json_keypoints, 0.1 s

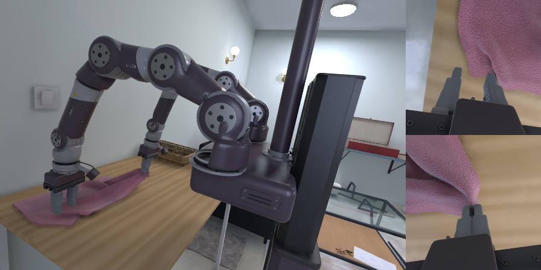R 498 -107 85, 15 3 -99, 5 -100 -3, 5. L 514 246 66, 5 1 -100, 10 -99 0, 36. Base. Camera -59 599 463, 37 -91 -19, -90 -40 14
{"right": {"points": [480.8, -110.9, 203.9, 497.8, -94.8, 85.6, 498.9, -119.4, 85.0]}, "left": {"points": [508.0, 245.2, 185.7, 517.1, 218.7, 65.8, 511.3, 274.0, 66.0]}, "base": [0.0, 0.0, 0.000]}

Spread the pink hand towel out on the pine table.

{"right": {"points": [477.9, -128.3, 204.1, 494.4, -113.8, 85.5, 495.1, -138.4, 85.1]}, "left": {"points": [509.9, 233.8, 175.7, 514.9, 207.0, 55.6, 514.4, 262.6, 56.1]}, "base": [-0.1, -0.2, 0.000]}
